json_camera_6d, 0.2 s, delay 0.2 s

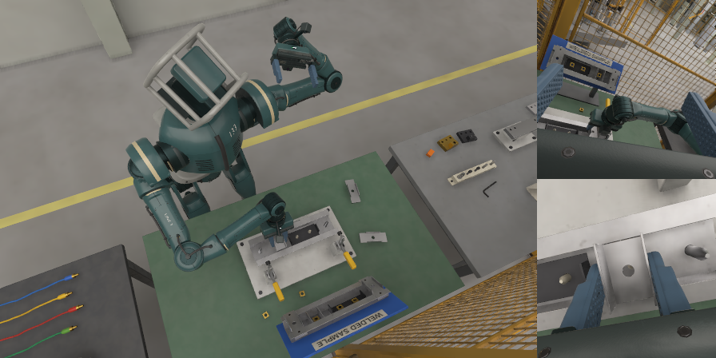R 37 227 1158, 10 70 71, -93 32 -19, 39. L 87 -296 949, 16 91 -38, -92 0 -38, 110. Base. Camera 2067, 3 -46 -89
{"right": {"position": [0.037, 0.227, 1.158], "rotation": [0.360, 0.636, -0.682, -0.928, 0.321, -0.191], "gripper": 0.039}, "left": {"position": [0.087, -0.296, 0.949], "rotation": [0.346, -0.414, -0.842, -0.924, 0.002, -0.382], "gripper": 0.110}, "base": [0.000, 0.000, 0.000]}

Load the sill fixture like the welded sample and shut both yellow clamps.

{"right": {"position": [0.035, 0.230, 1.165], "rotation": [0.373, 0.647, -0.665, -0.924, 0.323, -0.204], "gripper": 0.029}, "left": {"position": [0.087, -0.296, 0.949], "rotation": [0.346, -0.414, -0.842, -0.924, 0.002, -0.381], "gripper": 0.110}, "base": [0.000, 0.000, 0.000]}
